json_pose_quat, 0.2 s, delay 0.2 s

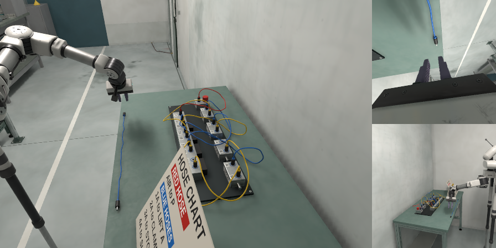R 620 362 109, 3 51 -86, -100 5 -1, 22. Base. Camera 683 -739 648, 18 82 -55, 97 -23 -2
{"arm": {"position": [0.620, 0.362, 0.109], "rotation": [0.194, -0.667, 0.697, 0.178], "gripper": 0.022}, "base": [0.000, 0.000, 0.000]}

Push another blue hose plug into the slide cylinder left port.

{"arm": {"position": [0.612, 0.378, 0.073], "rotation": [0.221, -0.648, 0.701, 0.199]}}
